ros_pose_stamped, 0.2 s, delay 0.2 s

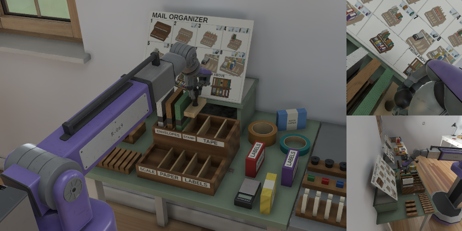R 726 -84 1025, 0 0 -100, 100 -1 0, 20, tips 15 30 121, 24 66 122, 6 64 123, -8 28 65, -16 31 56. Base. Camera -531 -626 1822, 75 38 -54, 41 -91 -7
pose: {position: {x: 0.7263, y: -0.0836, z: 1.0246}, orientation: {x: 0.709, y: 0.705, z: 0.001, w: 0.000}}
gripper: {position: 0.0202}
thumb: {thumb_x: 0.0145, thumb_y: 0.0296, thumb_z: 0.1215}
index: {index_x: 0.0236, index_y: 0.0655, index_z: 0.1224}
middle: {middle_x: 0.0058, middle_y: 0.0640, middle_z: 0.1225}
ring: {ring_x: -0.0083, ring_y: 0.0282, ring_z: 0.0651}
little: {little_x: -0.0165, little_y: 0.0308, little_z: 0.0560}
base: {forward: 0.0000, left: 0.0000, turn_left: 0.000}

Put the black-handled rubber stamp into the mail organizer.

pose: {position: {x: 0.7248, y: -0.0850, z: 0.9814}, orientation: {x: 0.710, y: 0.704, z: 0.001, w: 0.001}}
gripper: {position: 0.0000}
thumb: {thumb_x: 0.0159, thumb_y: 0.0481, thumb_z: 0.1151}
index: {index_x: 0.0223, index_y: 0.0527, index_z: 0.1200}
middle: {middle_x: 0.0057, middle_y: 0.0547, middle_z: 0.1189}
ring: {ring_x: -0.0084, ring_y: 0.0284, ring_z: 0.0633}
little: {little_x: -0.0161, little_y: 0.0307, little_z: 0.0568}
base: {forward: 0.0001, left: 0.0001, turn_left: 0.000}
